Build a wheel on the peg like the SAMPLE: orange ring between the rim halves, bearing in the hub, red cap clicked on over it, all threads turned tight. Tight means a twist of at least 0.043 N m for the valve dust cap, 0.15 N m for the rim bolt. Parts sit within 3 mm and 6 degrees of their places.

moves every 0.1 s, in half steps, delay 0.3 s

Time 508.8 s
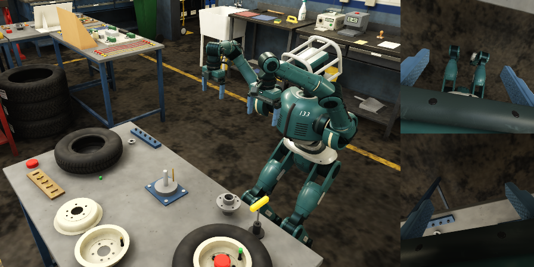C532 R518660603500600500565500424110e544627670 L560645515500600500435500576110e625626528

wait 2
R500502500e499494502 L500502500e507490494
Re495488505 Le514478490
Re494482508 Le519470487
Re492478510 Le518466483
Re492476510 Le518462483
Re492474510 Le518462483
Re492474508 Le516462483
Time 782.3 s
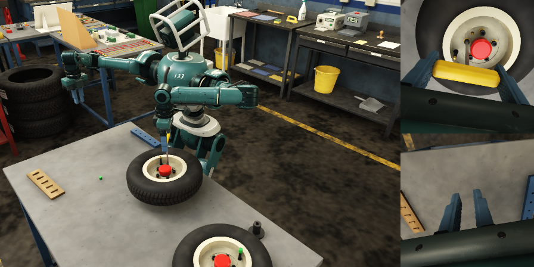C532 R357670599500600499565501576020e356643669 L469676517501600499483499401084e544622514

L500500500500608500500e499506498
L500502500502610499500
L500502500499610498500
L500502500499610498500e501506498
L500502500502608499500
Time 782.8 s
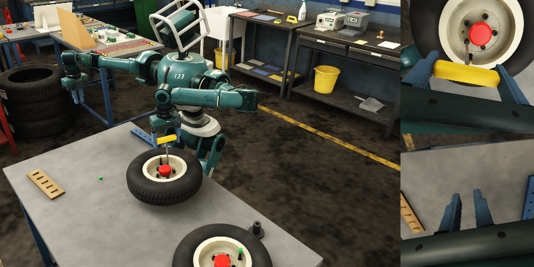C532 R357670599500600499565501576020e356643669 L469676516500600499407500463084e544625514

L500502500502608499500
L500500500499608498500
L500500500499610498500e499506498
L500500500500600500500
L502498499500554500500
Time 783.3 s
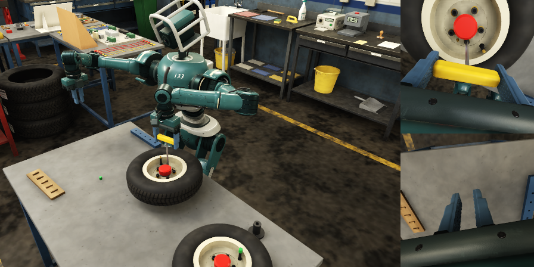C532 R357670599500600499565501576020e356643669 L469676516499600500420500561084e544627513

L500492500499506498500
L500486500
L500484500499488498500
L500488500498450501500
L500492500498408501500e501486504
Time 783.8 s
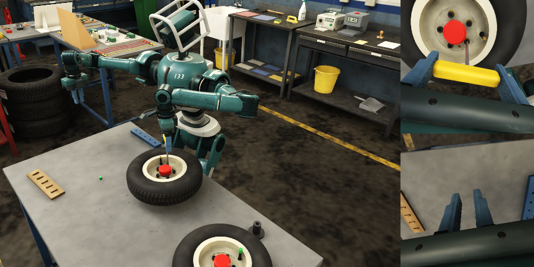C532 R357670599500600499565500576020e356643669 L468676516499600500472500596084e544629512

L500496500500388500500e503482505
L500498500501384502500
L502500499501384502500
L502500499500384500500e501490504
L500500500500384500500
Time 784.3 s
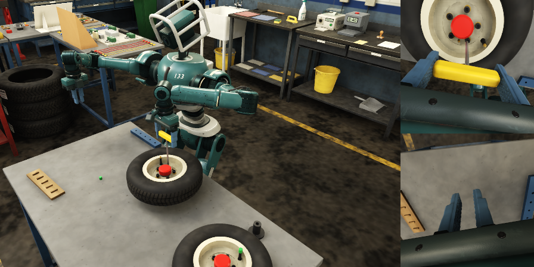C532 R357670599500600499565501576020e356643669 L469673516500600499423501564084e543626513

L500500500498384501500
L502500499500384500500e502486506
L502500499500384500500
L501500502498384501500
L501500502498384501500e499486504
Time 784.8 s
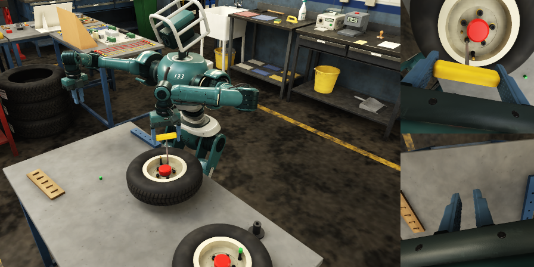C532 R357670599500600499565500576020e356643669 L469673516501600499408500461084e544624514

L500498500500384500500
L500498500500382500500
L501500502500382500500e500484508
L501500502498384501500
L499500502498384501500
